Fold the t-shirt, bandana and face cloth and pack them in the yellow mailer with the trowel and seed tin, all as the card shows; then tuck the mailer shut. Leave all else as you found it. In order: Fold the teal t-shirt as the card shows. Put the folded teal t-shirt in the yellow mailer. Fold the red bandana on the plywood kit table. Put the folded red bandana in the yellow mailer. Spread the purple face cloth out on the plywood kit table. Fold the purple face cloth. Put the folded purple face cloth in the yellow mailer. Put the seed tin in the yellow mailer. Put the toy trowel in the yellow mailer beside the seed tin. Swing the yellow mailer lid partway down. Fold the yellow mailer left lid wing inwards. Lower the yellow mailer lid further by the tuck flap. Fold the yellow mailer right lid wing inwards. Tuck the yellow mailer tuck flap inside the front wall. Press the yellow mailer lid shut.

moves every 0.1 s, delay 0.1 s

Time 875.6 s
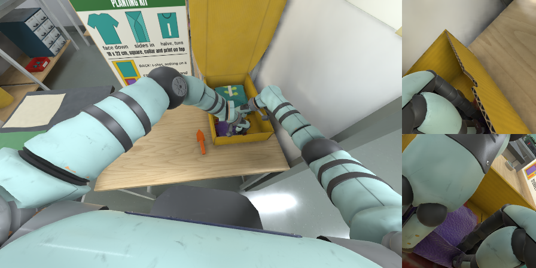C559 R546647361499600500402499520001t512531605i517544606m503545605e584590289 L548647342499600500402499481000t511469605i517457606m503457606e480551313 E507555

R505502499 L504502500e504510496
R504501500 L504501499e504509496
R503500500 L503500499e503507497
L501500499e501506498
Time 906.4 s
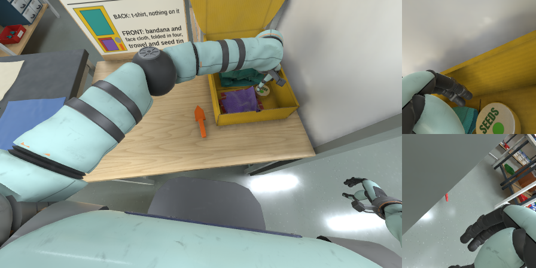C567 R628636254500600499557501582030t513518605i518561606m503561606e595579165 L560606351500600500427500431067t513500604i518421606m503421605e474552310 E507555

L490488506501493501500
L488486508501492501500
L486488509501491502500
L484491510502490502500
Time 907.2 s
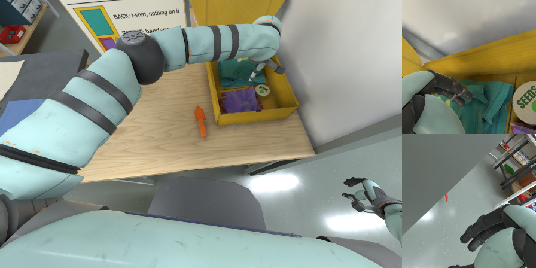C567 R628636254500600499557501582030t513518605i518561606m503561606e595579165 L548599359494600503449499414067t513500604i518421606m503421605e468546313 E507555

L470499510502485505500e493493503
L470500510501485505500e495493502
L470500510501485505500
L472500509502485505500
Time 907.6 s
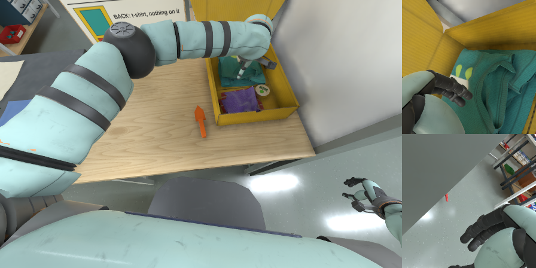C567 R628636254500600499557501582030t513518605i518561606m503561606e595579165 L535600365487599503470499405067t513500604i518421606m503421605e464544315 E507555

L475500509502486504500
L478502509501486504500
L481505508501487504500
L484508507501489504500
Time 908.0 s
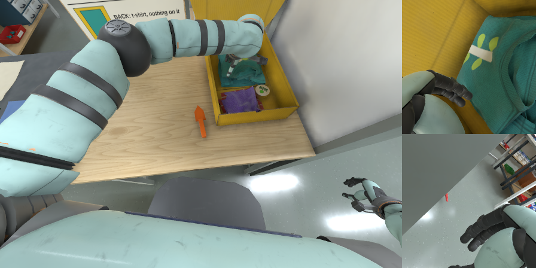C567 R628636254500600499557501582030t513518605i518561606m503561606e595579165 L524601369480598501492500400067t513500604i518421606m503421605e463543315 E507555

L487512506500491503500
L489514505500492502500
L491512504500493502500
L493509503500494502500
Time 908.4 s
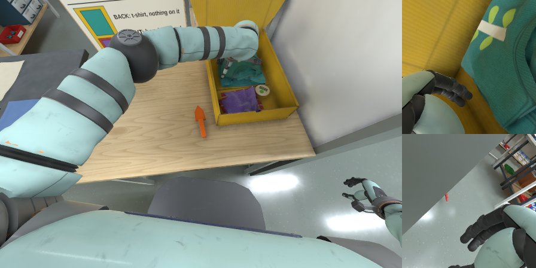C567 R628636254500600499557501582030t513518605i518561606m503561606e595579165 L518606372476597498508500400067t513500604i518421606m503421605e466547314 E507555

L496504501
hold
hold
L498499499
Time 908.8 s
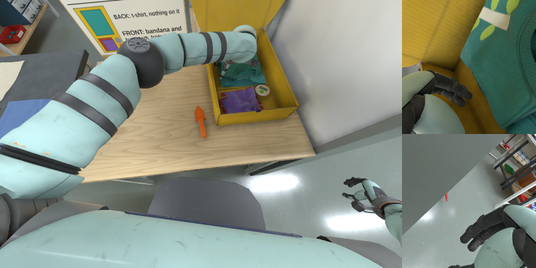C567 R628636254500600499557501582030t513518605i518561606m503561606e595579165 L517609373474597497513500401067t513500604i518421606m503421605e468549313 E507555

L498500499
L498501499
L497502500
L497503500
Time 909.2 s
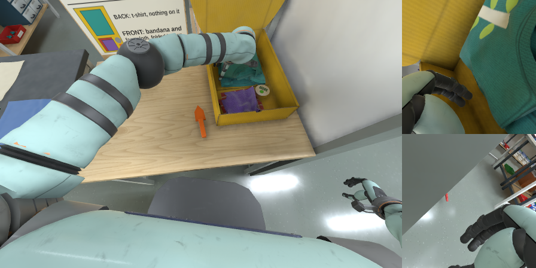C567 R628636254500600499557501582030t513518605i518561606m503561606e595579165 L516610373474597497513500401067t513500604i518421606m503421605e468550313 E507555

L497503499
L497503499
L498504499
L499505499
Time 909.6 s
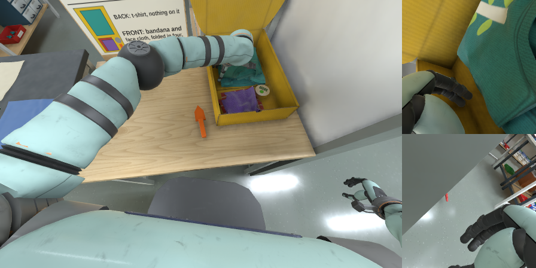C567 R628636254500600499557501582030t513518605i518561606m503561606e595579165 L515612374474597497513500401067t513500604i518421606m503421605e467551313 E507555

L499506499
L499505499
L499504499
L501503499
